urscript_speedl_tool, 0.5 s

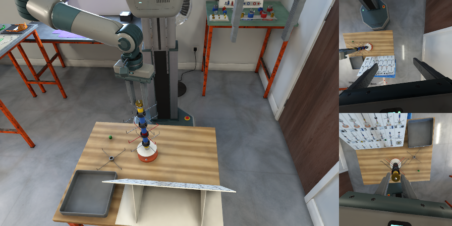R -130 552 623, 0 100 0, -95 0 30, 38. L 236 265 558, 0 100 0, 100 0 0, 128. Base. Camera 898, -2 70 71, 100 3 0

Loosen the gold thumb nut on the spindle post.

speedl(in_tool([0.000, -0.001, 0.000, -0.02, 0.00, 2.07]), a=5) # right
rq_move(180) # right
speedl(in_tool([0.000, 0.000, 0.000, 0.00, 0.00, 0.00]), a=5) # left
rq_move(0) # left
set_base([0.000, 0.000, 0.000])
